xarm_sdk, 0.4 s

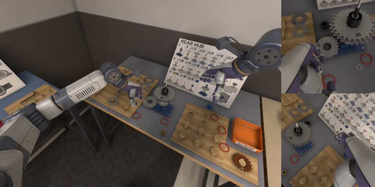R 529 -145 250, -26 26 -93, 97 6 -25, 96, tips 15 -36 107, 21 130 106, 4 130 108, -12 131 104, -30 124 84. L 543 123 95, -34 -39 -86, -94 17 29, 28, tips 16 -17 106, 16 -77 108, 6 -44 75, -10 -40 66, -21 -39 60. Base. Head 13 45. Camera 129 18 596, 68 16 -71, 23 -97 0
right.set_servo_cartesian([529.4, -144.6, 250.4, -165.0, -15.2, 89.4])
right.set_gripper_position(850)
right.move_thumb(15.0, -35.9, 106.7)
right.move_index(21.2, 130.2, 106.5)
right.move_middle(3.9, 130.0, 108.3)
right.move_ring(-12.5, 131.0, 103.9)
right.move_little(-30.4, 124.3, 84.3)
left.set_servo_cartesian([543.4, 122.7, 95.4, 161.0, -25.0, -92.0])
left.set_gripper_position(246)
left.move_thumb(16.0, -17.5, 106.4)
left.move_index(16.3, -76.9, 107.7)
left.move_middle(6.5, -43.6, 74.5)
left.move_ring(-10.0, -40.1, 66.3)
left.move_little(-21.4, -39.1, 59.9)
base.move(0.0, 0.0, 0.0)
head.move(13.1, 45.4)

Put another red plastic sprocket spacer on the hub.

right.set_servo_cartesian([503.5, -168.5, 257.0, -179.4, -0.9, 110.8])
right.move_thumb(14.9, -36.0, 106.6)
right.move_index(21.2, 130.0, 106.5)
right.move_middle(4.6, 130.1, 108.5)
right.move_ring(-12.4, 131.0, 103.9)
right.move_little(-30.4, 125.3, 82.9)
left.set_servo_cartesian([522.1, 137.0, 52.9, 177.6, -13.3, -116.4])
left.set_gripper_position(245)
left.move_thumb(16.0, -16.6, 106.6)
left.move_index(16.3, -76.8, 107.6)
left.move_middle(6.5, -43.6, 74.4)
left.move_ring(-10.0, -40.1, 66.0)
left.move_little(-21.0, -38.8, 60.4)
base.move(-0.2, 0.1, 0.0)
